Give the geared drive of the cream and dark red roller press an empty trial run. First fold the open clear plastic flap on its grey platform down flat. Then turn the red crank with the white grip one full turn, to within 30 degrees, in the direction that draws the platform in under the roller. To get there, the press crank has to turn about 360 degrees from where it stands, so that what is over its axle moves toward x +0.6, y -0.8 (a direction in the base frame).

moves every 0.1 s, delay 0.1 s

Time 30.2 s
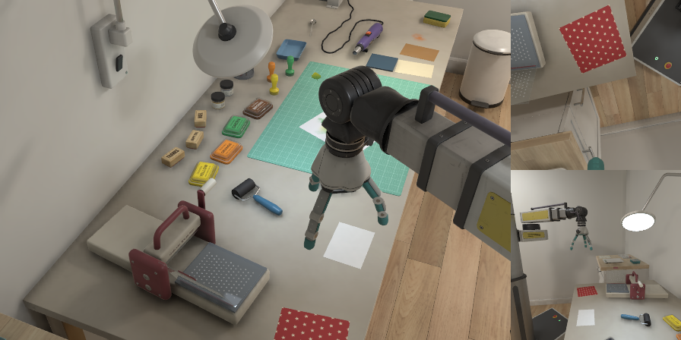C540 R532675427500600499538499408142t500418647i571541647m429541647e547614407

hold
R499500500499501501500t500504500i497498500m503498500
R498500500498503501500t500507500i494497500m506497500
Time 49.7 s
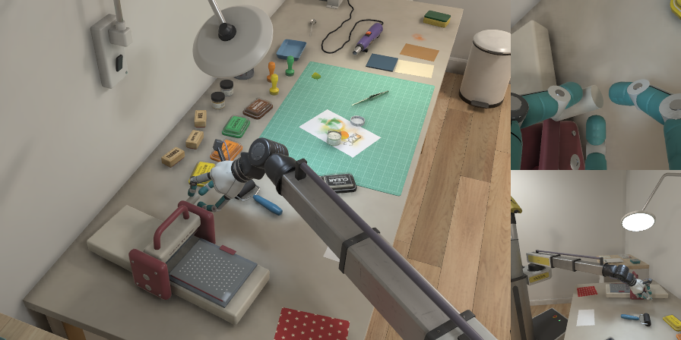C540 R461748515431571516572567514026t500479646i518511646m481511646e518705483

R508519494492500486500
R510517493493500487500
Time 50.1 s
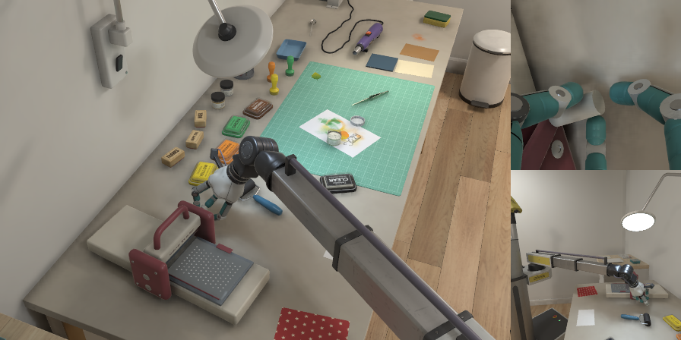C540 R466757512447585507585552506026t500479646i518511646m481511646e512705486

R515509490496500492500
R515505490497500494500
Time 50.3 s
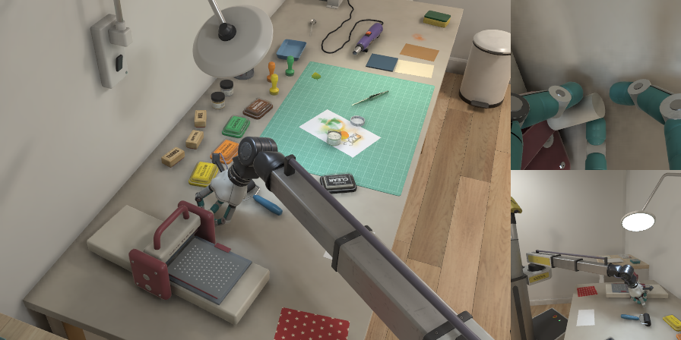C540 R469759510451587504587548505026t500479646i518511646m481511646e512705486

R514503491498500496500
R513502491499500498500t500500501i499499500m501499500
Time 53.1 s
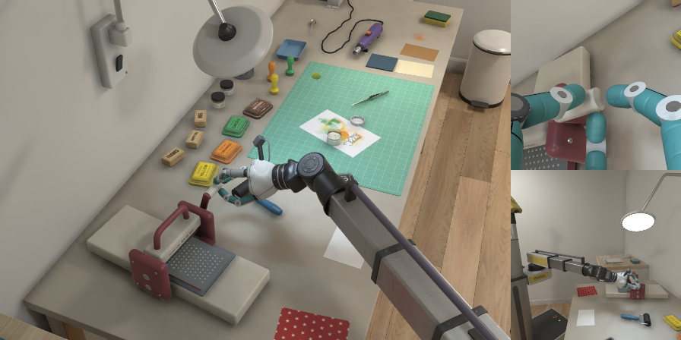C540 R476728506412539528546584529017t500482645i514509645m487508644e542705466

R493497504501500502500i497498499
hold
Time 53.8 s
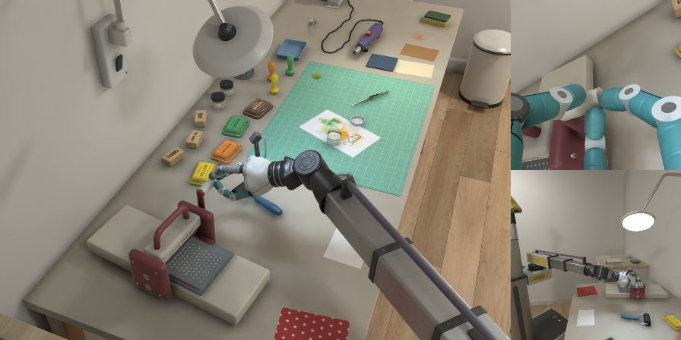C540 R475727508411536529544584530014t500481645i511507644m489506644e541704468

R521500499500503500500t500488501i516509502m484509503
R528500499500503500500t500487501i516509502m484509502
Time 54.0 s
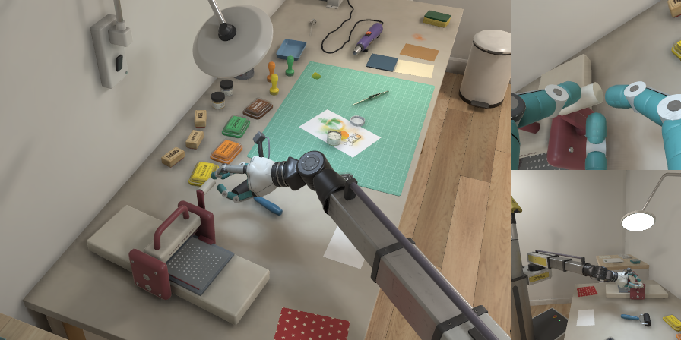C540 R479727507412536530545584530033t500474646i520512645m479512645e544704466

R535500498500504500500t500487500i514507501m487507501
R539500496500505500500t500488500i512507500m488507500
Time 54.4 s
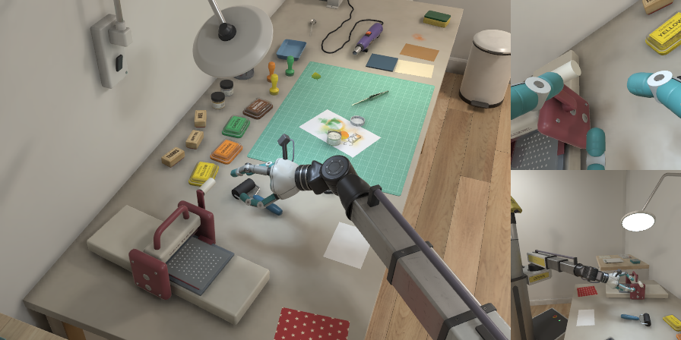C540 R493727507414536535546584527063t500460646i534520646m466520646e553704463

R536500495500504500500t500494500
R531500495500504500500
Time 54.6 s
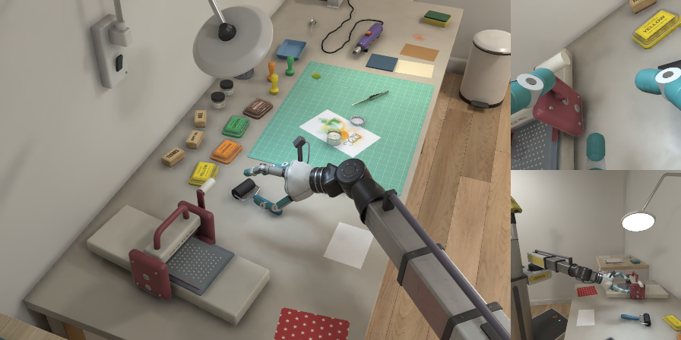C540 R501727506415536538547584525075t500454646i539523646m461523647e560704460

R523501496
R515501497500502500500
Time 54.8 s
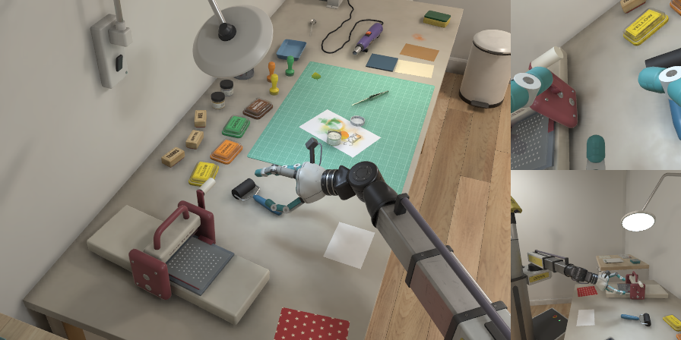C540 R507727505416536540548584524078t500452646i541524646m459523647e566704457

R508500499
hold
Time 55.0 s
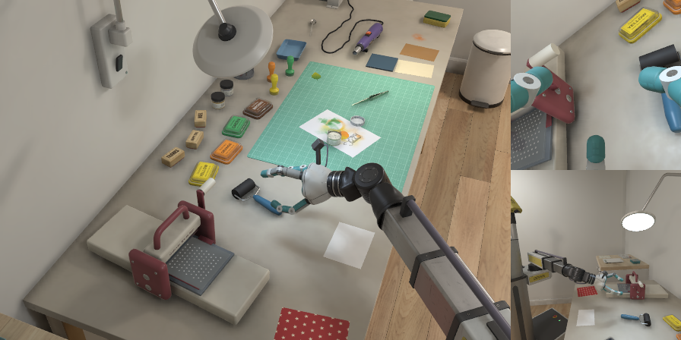C540 R510727504416536541548584524079t500452646i541524646m459524647e569704456

hold
hold
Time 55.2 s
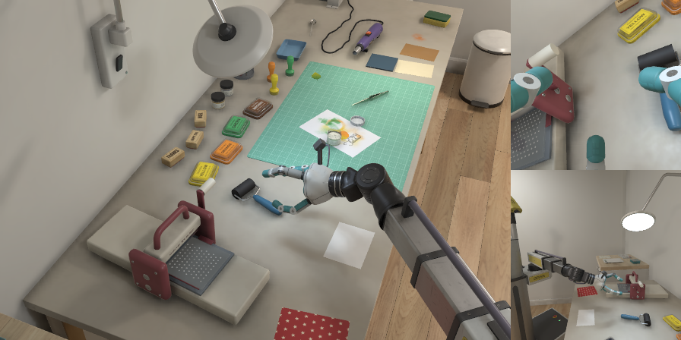C540 R510727504416536541548584524079t500452646i541524646m459524647e569704455

hold
hold
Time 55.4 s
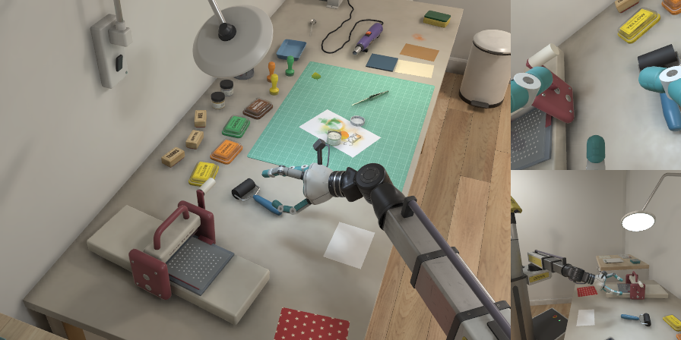C540 R510727504416536541548584524079t500452646i541524646m459524647e569704455

hold
hold
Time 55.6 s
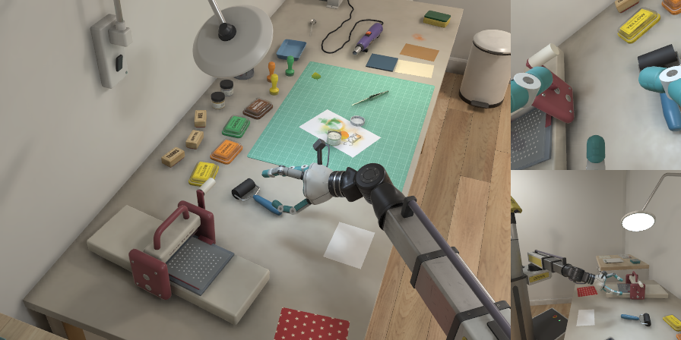C540 R510727504416536541548584524079t500452646i541524646m459524647e569704455

hold
hold
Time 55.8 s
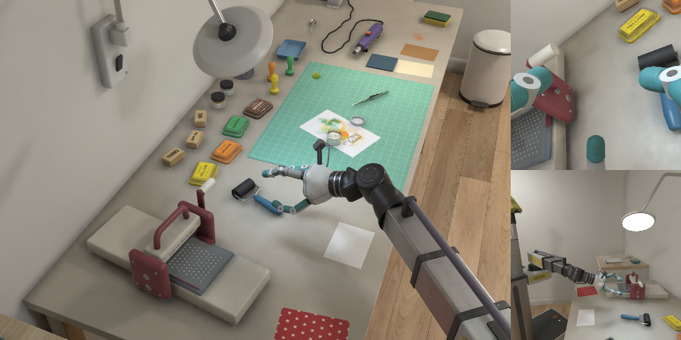C540 R510727504416536541548584524079t500452646i541524646m459524647e569704455

done
